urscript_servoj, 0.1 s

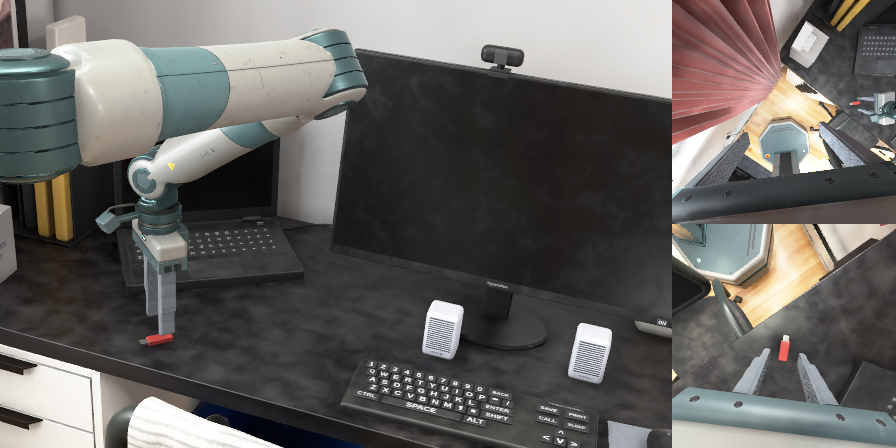R joints 83 70 -122 106 -106 53 -50, 462 -480 47, 0 0 -100, 100 5 0, 51. L joints 123 6 -105 96 -58 77 -99, 518 -72 461, 0 0 -100, 0 -100 0, 128. Torso joints 774. Camera -749 -136 851, 79 -43 -44, -44 -89 7
servoj([1.4456, 1.2184, -2.1367, 1.8496, -1.8457, 0.9330, -0.8798]) # right
rq_move(153) # right
servoj([2.1417, 0.1083, -1.8397, 1.6727, -1.0131, 1.3467, -1.7202]) # left
rq_move(0) # left
set_torso([0.774])

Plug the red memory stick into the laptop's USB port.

servoj([1.4393, 1.2141, -2.1336, 1.8463, -1.8478, 0.9323, -0.8766]) # right
servoj([2.1404, 0.1084, -1.8405, 1.6728, -1.0137, 1.3460, -1.7204]) # left
